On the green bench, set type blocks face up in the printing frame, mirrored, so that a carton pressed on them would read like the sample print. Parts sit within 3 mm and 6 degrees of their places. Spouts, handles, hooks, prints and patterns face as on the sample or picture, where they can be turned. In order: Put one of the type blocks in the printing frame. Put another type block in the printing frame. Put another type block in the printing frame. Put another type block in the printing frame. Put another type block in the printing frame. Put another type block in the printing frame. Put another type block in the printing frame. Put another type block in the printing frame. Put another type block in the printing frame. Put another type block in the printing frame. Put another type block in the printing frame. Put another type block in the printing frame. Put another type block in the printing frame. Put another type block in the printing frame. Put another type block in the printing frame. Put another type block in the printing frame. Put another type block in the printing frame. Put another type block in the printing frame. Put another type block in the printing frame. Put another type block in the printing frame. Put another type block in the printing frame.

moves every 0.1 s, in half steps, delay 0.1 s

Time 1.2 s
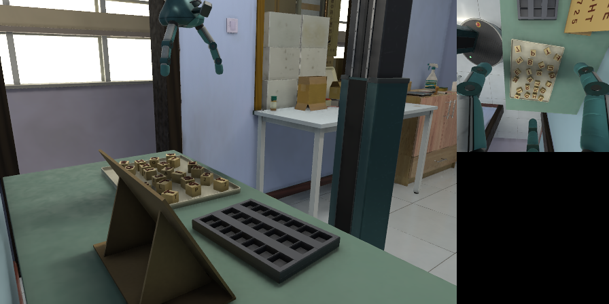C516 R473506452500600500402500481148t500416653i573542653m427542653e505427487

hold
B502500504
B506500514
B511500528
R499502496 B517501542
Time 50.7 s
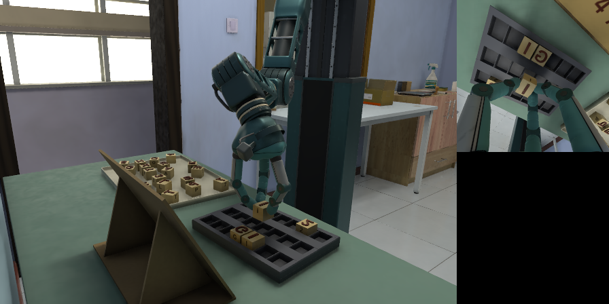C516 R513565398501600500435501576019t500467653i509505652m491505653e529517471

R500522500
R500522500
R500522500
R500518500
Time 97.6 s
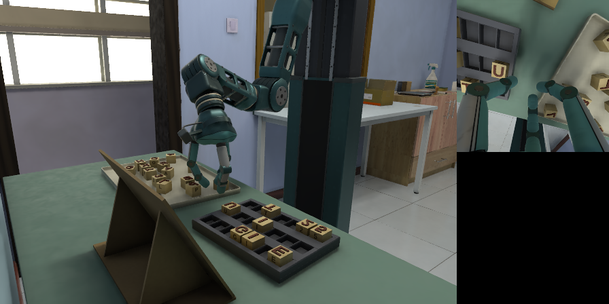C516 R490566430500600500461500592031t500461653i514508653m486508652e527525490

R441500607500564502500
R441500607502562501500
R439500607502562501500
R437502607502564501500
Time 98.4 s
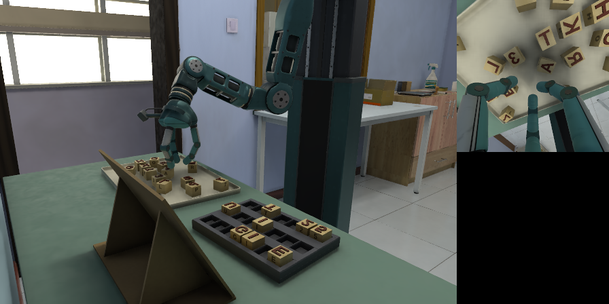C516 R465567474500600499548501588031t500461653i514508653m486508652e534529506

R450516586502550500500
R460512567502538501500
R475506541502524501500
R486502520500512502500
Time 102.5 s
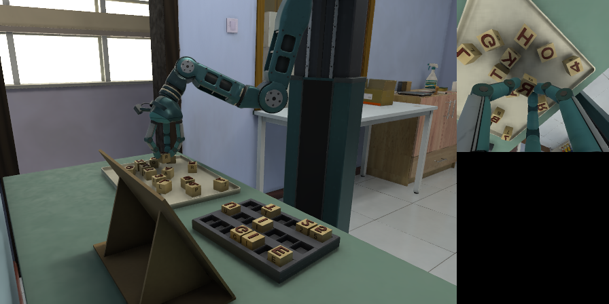C516 R455565490500600500574500567019t500468653i509505653m491505652e531528509

R539488406500454500500
R546496390500446498500
R550500381498442499500
R550500381498440499500
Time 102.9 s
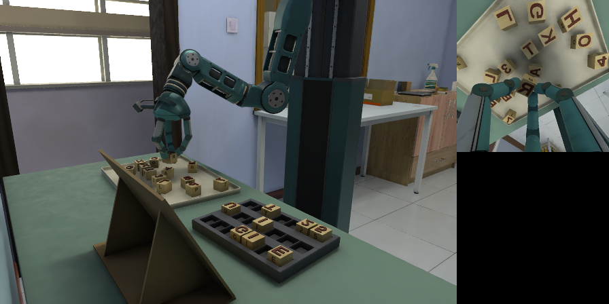C516 R463562472500600501551500586019t500468653i509505653m491505652e531528506

R550500381498440500500
R550500381498440500500
R549500379498440499500
R549500379500442498500
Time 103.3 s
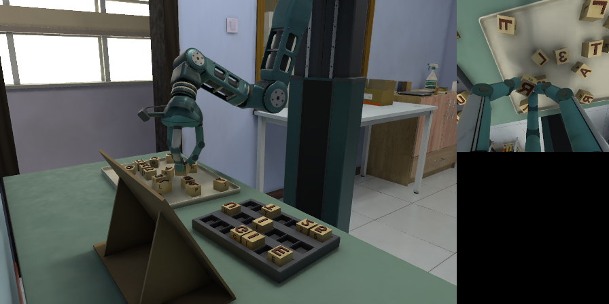C516 R473562448499600500511500599019t500468653i509505653m491505652e528527499

R549500379500442498500
R550504381498440499500
R548508384498442499500
R547512388498444500500
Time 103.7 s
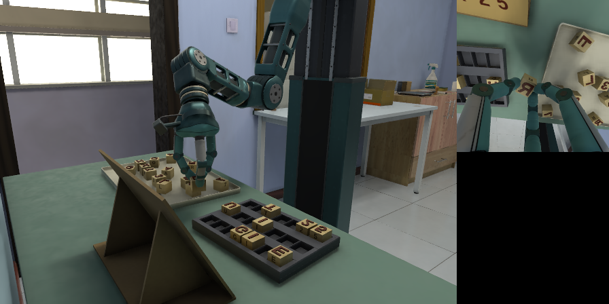C516 R483562424500600500469500595019t500468653i509505653m491505652e522522485

R539512404498452500500
R531510425498462500500
R518504455498478499500
R509500477498490499500
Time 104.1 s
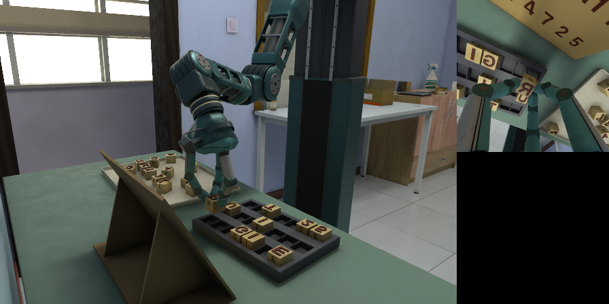C516 R492565404500600500439499579019t500468653i509505653m491505652e519514471

R503498493
R500500498498498500500
R500500500
R500500500500500500500
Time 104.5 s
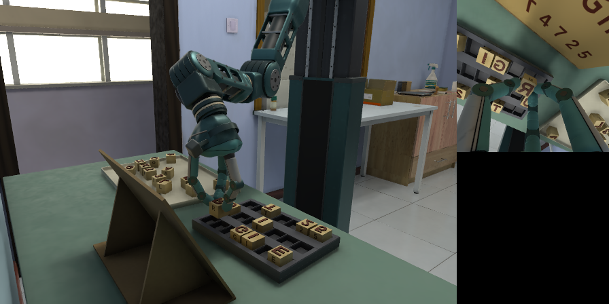C516 R493565400500600499435501576019t500468653i509505653m491505652e519513469

hold
hold
R500506502
R500512502498500500500
R500520502
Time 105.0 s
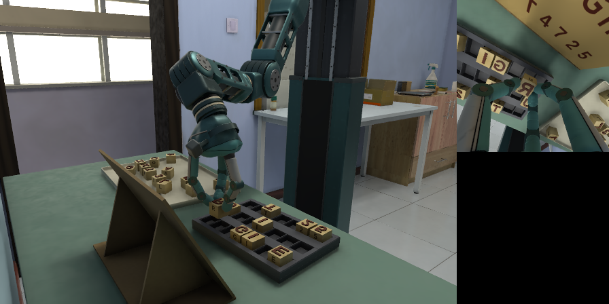C516 R493565400500600499435501576019t500468653i509505653m491505652e519513469

R498522500499500502500
R498522500
R500520500
R500518500
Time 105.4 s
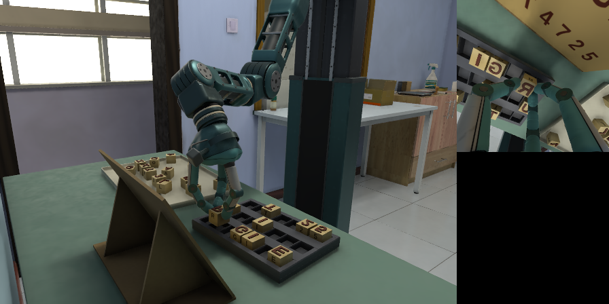C516 R493569401499600498435501576019t500468653i509505653m491505652e519514470

R500514500
R500510500
hold
R500502500
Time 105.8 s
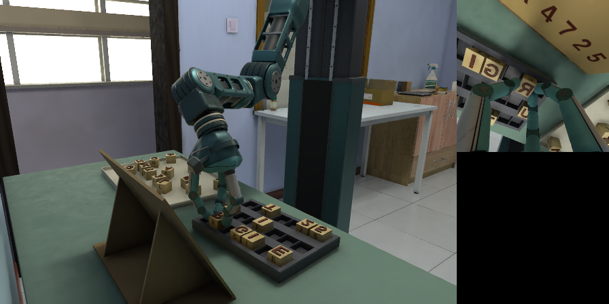C516 R493572401499600498435501576019t500467653i509505653m491505652e519514470

hold
hold
Rt500491500i506504500m494504500
Rt500486500
Rt500486499
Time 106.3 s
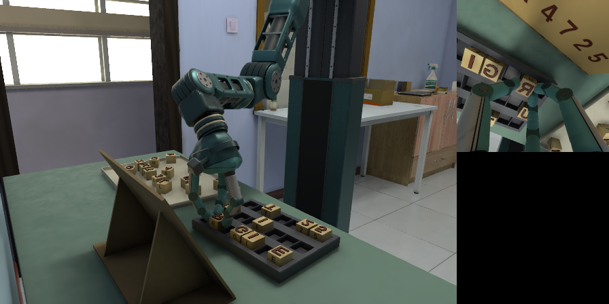C516 R493573401499600498435501576020t500466653i509505652m491505652e519514470

Rt500492499i505503500m495503500
Rt500503500i501501500m499501500
Rt500507500m501500500
Ri499499500
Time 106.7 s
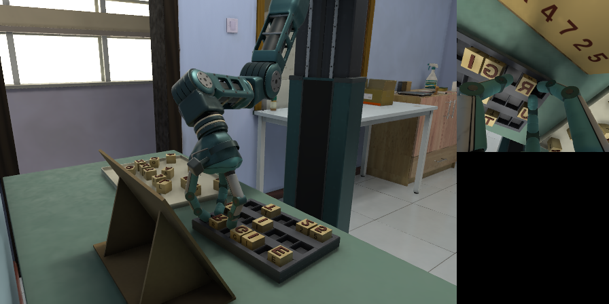C516 R493573401499600498435501576038t500454652i515509652m484509652e519514470

Rt500504500
hold
hold
hold
R500496500
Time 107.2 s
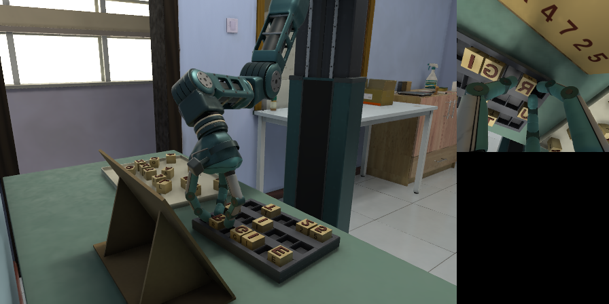C516 R493573401499600498435501576031t500461652i514508652m486508652e519514470

R500490500
R499480502
R496474507500504500500
R487472524500512498500
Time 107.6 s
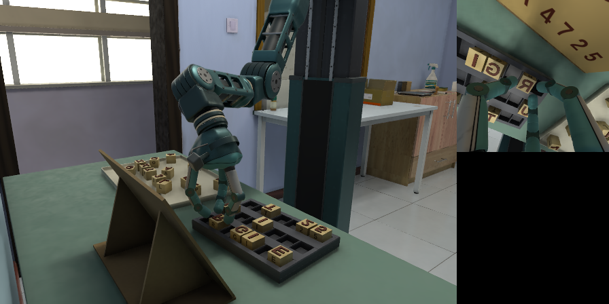C516 R493570401499600498435501576031t500461652i514508652m486508652e519514470

R476476545500522498500
R458486574501536498500
R444496593502548500500
R435500608500556500500
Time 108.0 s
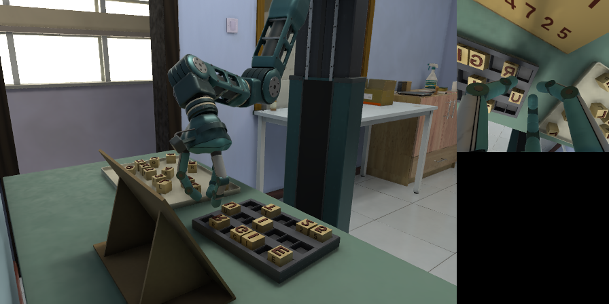C516 R486566412500600498451501587031t500461652i514508652m486508652e520518476

R433500615500560500500
R431500617502562500500
R431502617502560500500
R431502617502560500500
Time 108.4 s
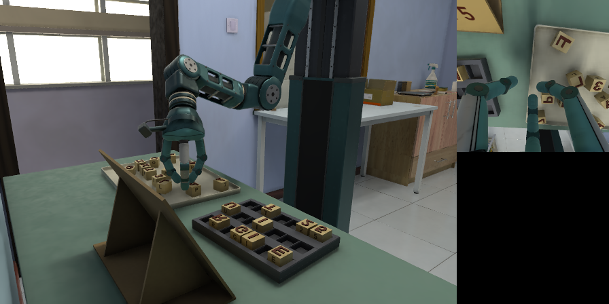C516 R473566435500600498491502600031t500461652i514508652m486508652e522524491

R431500615502560500500
R433500615502560500500
R431500615502560500500
R431504617502560500500
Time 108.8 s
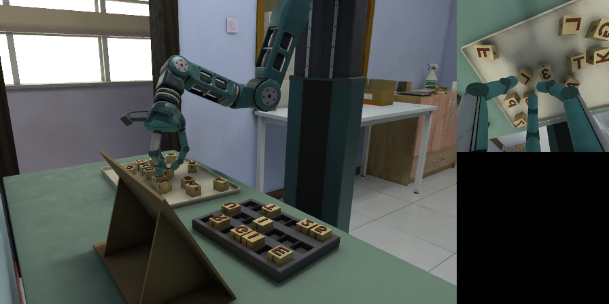C516 R459566459500600498533501594031t500461652i514508652m486508652e523526500

R431506615502560500500
R433512615502560500500
R434516610502556501500
R444516593502548501500
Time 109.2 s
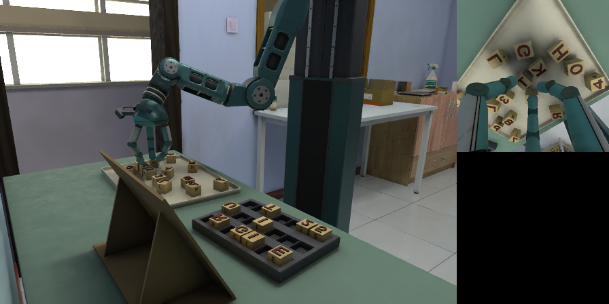C516 R445568483501600499570501572031t500461652i514508652m486508652e521525506

R455510572502538501500
R471506544502524501500
R487502522502512501500
R496500507
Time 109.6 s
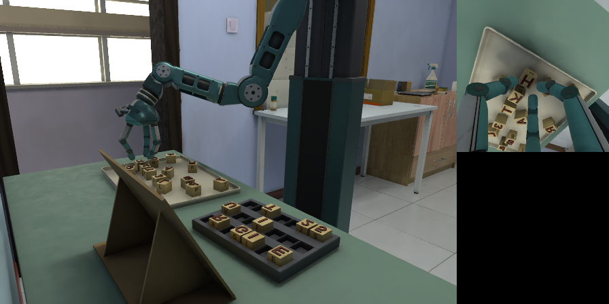C516 R437570496500600499585500553031t500461652i514508652m486508652e517524509

hold
hold
hold
R500506498
R500512498500498500500
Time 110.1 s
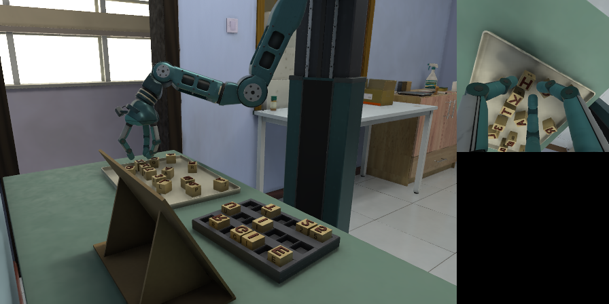C516 R436570497500600500585500553031t500461652i514508652m486508652e516524509

R501518498
R502522500
R502520500
R500512500
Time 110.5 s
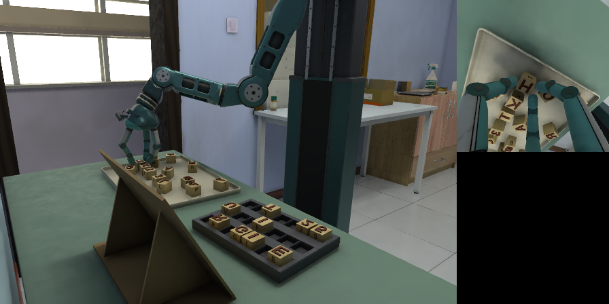C516 R436574496500600500585500553031t500461652i514508652m486508652e517524509

hold
hold
R500500500
hold
Rt500507500i495497500m505497500
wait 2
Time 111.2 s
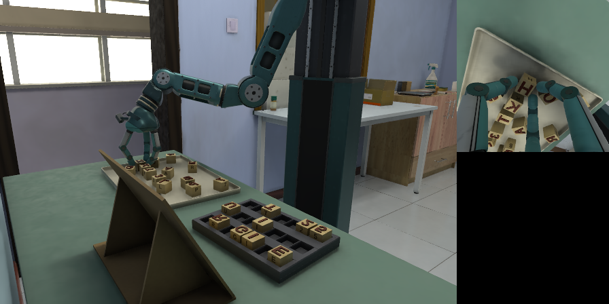C516 R436575496500600500585500553029t500463652i514508652m486508652e517524509

Rt500505500i496498500m503498500
Rt500507499i495497499m505497499
Rt500510499i494496499m506496499
Rt500511498i493496498m507496498
Rt500513497i492495497m508496497
Rt500514495i492495495m508495495
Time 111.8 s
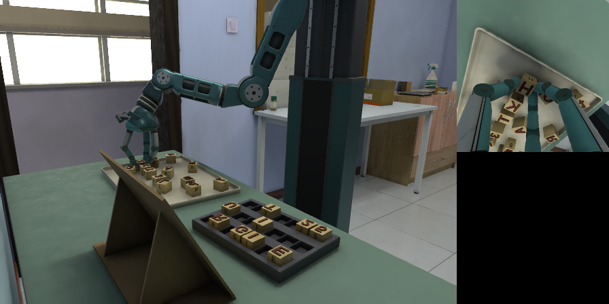C516 R436574496500600500585500553019t500467654i509505654m491505654e517524509

Rt500515494i494496496m505497496
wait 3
R500496500
R500490500
R498474500
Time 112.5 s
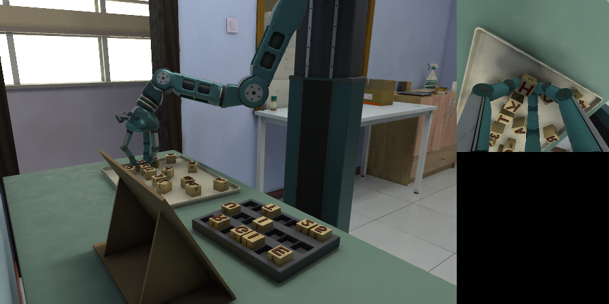C516 R436575496500600500585500553019t500468653i509505653m491505653e517524509

R500462500
R504454493500496500500
R514456482500492498500
R530462462500484500500
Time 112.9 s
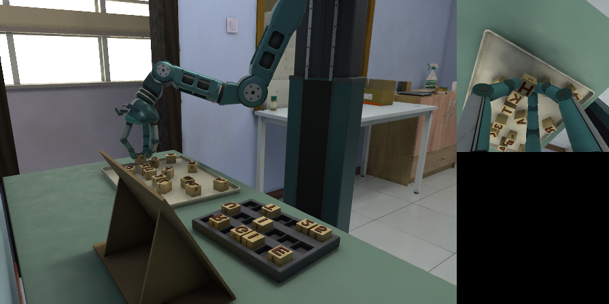C516 R437568496500600500584500554019t500468653i509505653m491505653e516524509

R545474440500474500500
R563488419500464500500
R574496406500458498500
R581500399500454498500
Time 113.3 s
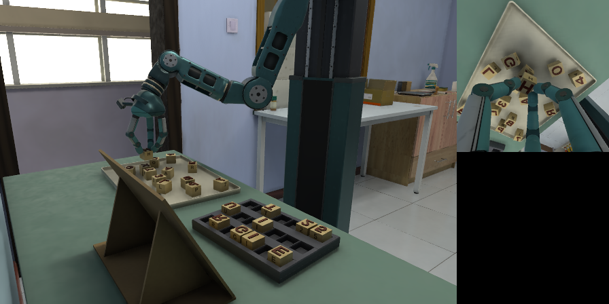C516 R445562485500600500574500567019t500468653i509505653m491505652e520525507

R582500396500454498500
R581500399500454500500
R581500399500454498500
R581500399498454499500
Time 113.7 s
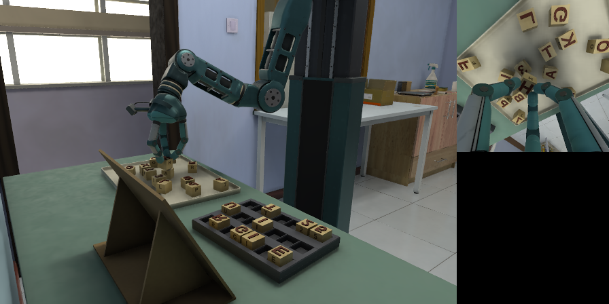C516 R462562464500600501548500588019t500468653i509505653m491505652e528527503

R580500397498454499500
R580500397498454499500
R580500397500454498500
R580500397498454499500
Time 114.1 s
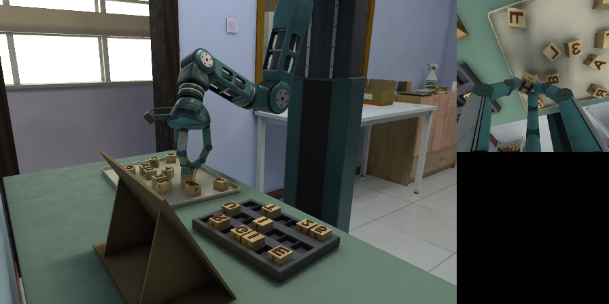C516 R479562443500600500517500598019t500468653i509505653m491505652e531527498

R580500397498454499500
R580500397498454499500
R581500399498454500500
R580500397498454500500
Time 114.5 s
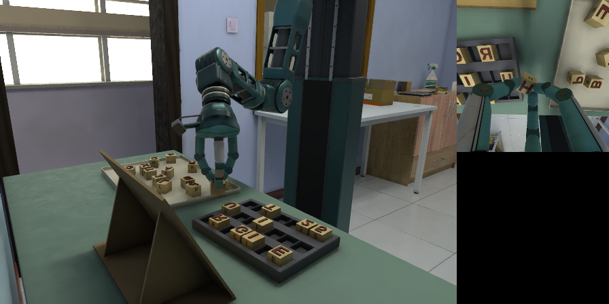C516 R495562422500600500484500599019t500468653i509505653m491505652e531525489

R580502397498454499500
R579506399500456498500
R574512404500458498500
R563510417498464499500
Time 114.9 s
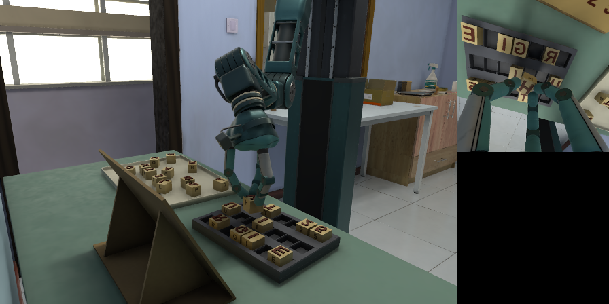C516 R512563401500600500453500589019t500468653i509505653m491505652e531520475

R549508437498470499500
R532504460498482499500
R516502480498492500500
R504500493498498500500
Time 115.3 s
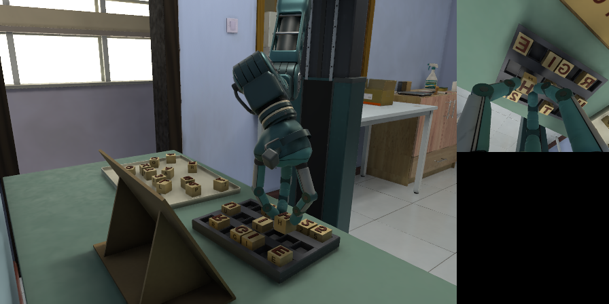C516 R523565387501600500436500577019t500468653i509505653m491505652e532514463

hold
hold
R500504502502500500500
R500512502502500501500
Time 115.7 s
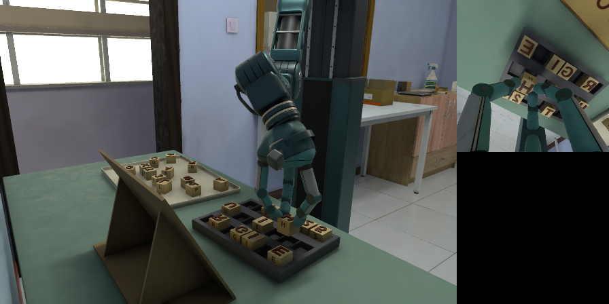C516 R523565386501600500435501576019t500468653i509505653m491505652e532513463

R500518502502500501500
R500522502502500501500
R500522500
R500522500
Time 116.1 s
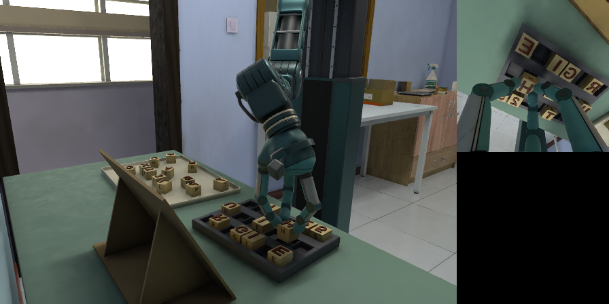C516 R524569387500600502435499576019t500468653i509505653m491505652e532513462

R500518500
R500514500
R500508500
R500506502
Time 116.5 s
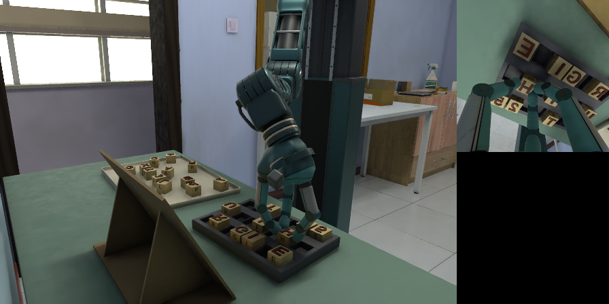C516 R523572387500600501435499576018t500468653i509505653m491505652e532513462

hold
hold
Rt500491500i506503500m494504500
Rt500486500
R500504502t500485500i506504500m494504500
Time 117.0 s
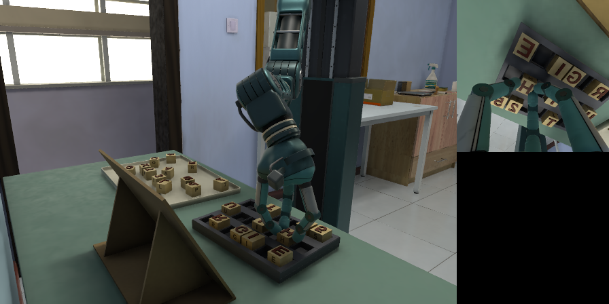C516 R523572387500600501435499576019t500467653i509505653m491505652e532513462

Rt500492499m494503500
Rt500503500i501501500m499501501
Rt500507500i499500500
Rt500507500m502499500
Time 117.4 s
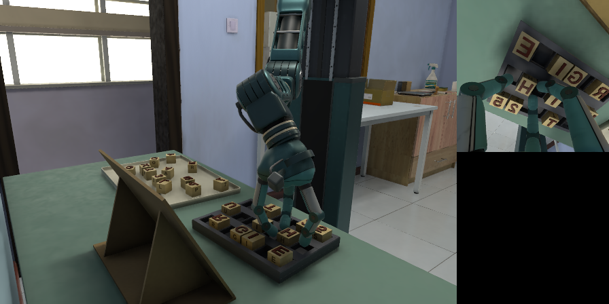C516 R523573387500600502435499576037t500454652i515508653m484509652e532513462

Rm502499500
hold
hold
R500496500
R500490500
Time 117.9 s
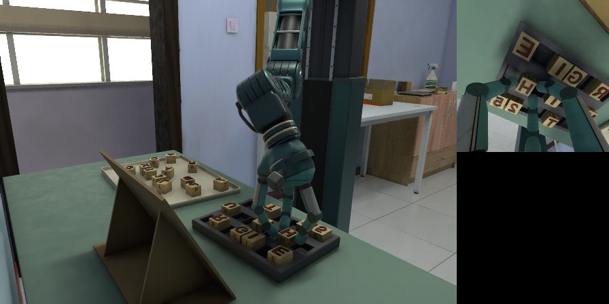C516 R523573387500600502435499576031t500461652i514508653m486508653e532513462

R498480500
R493472504
R477468514500496502500
R457472525500490502500
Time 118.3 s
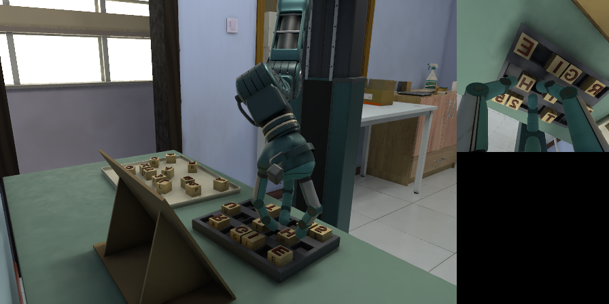C516 R523569387500600501435499576031t500461652i514508653m486508653e532513462

R429484539499484502500
R405494551499478504500
R391500561499476506500
R386498564499474506500
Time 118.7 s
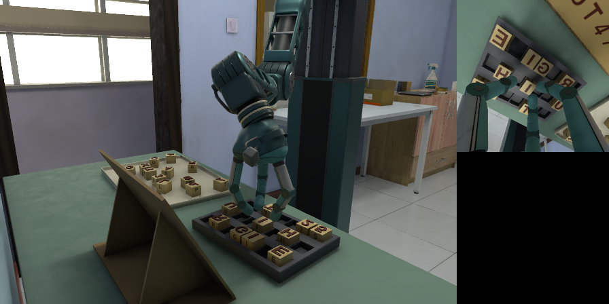C516 R510565394497600501427498569031t500461652i514508653m486508653e526514466

R384498565501474506500
R386500564501474506500
R386504564501474506500
R384508565502472508500
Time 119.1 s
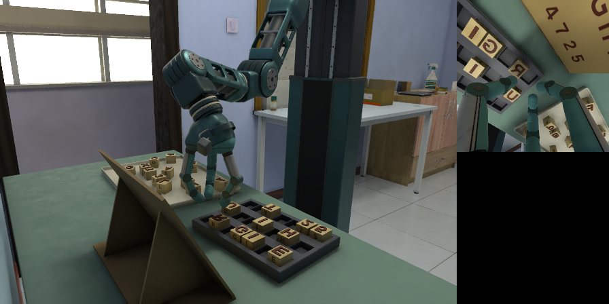C516 R486565407493600499416495554031t500461652i514508653m486508653e515512469

R386514564502474508500
R391520561500476508500
R408518553501478506500
R427512540501482506500
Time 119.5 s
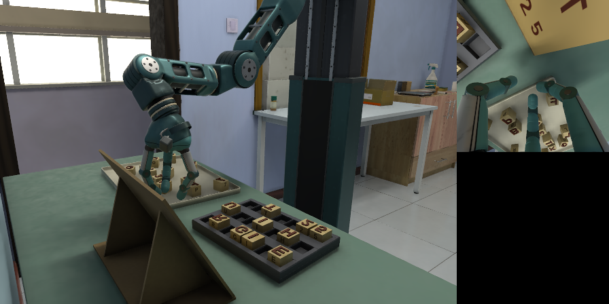C516 R463568421489599498408491538031t500461652i514508653m486508653e503506472

R454504523501490504500
R478502511500496502500
R493500504
hold
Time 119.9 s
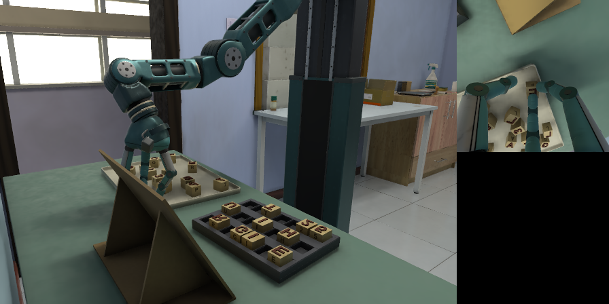C516 R452569426487599497405488530031t500461652i514508653m486508653e495500472

hold
Rt500511500m494504499
Rt500509502
Rt500510502m494504499
Rt500511501m492505500
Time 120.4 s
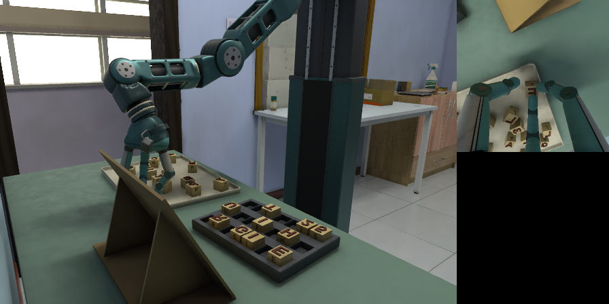C516 R452570427487599497405488530028t500468653i514508653m483510652e495500472

Rt500514499m491505501
Rm491505501
Rm490506501
Rt500502499m490506500
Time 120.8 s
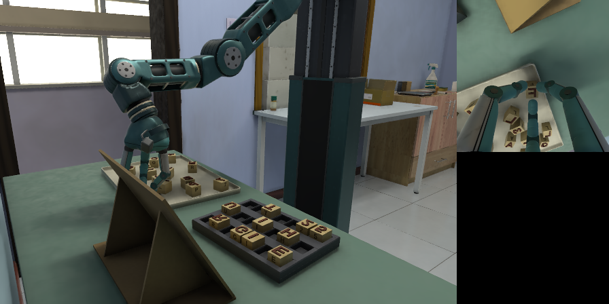C516 R452570427487599497405488530026t500482653i514508653m474515652e495500472

Rm491505500
hold
hold
hold
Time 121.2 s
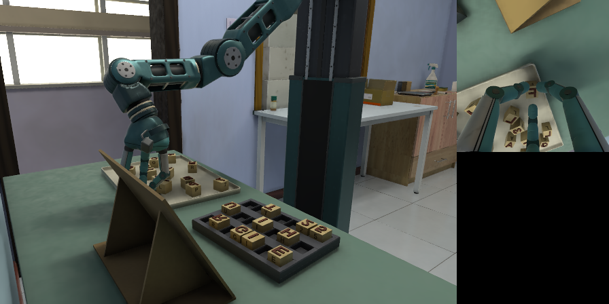C516 R452570427487599497405488530032t500484652i514508653m464521653e495500472

R500506500500498500500
R500512498
R500518498
R500520500
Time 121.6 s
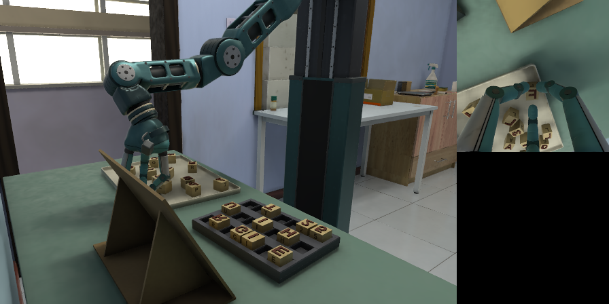C516 R452571426487599497405488529033t500484652i514508653m463521652e495499472

R500520500
R500514500
hold
hold
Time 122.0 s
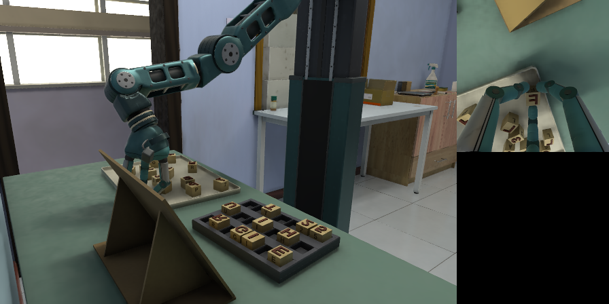C516 R452575426487599497405488529033t500484652i514508653m463521652e494498471

hold
Rt500506500i495497500m507496500
hold
hold
Rt500503500m505497500
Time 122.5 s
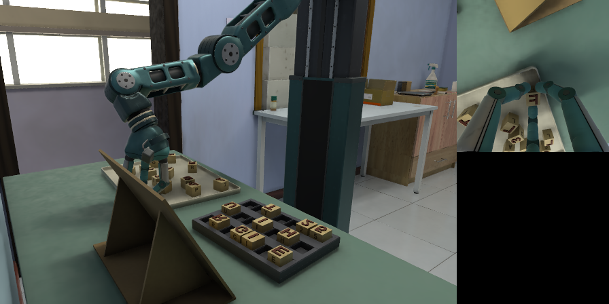C516 R452575426487599497405488529026t500488653i511506653m467519653e494498471

Rt500504499i496498498m507496499
Rt500505499i495497497m510494498
Rt500505498m512493497
Ri495497496m513492496
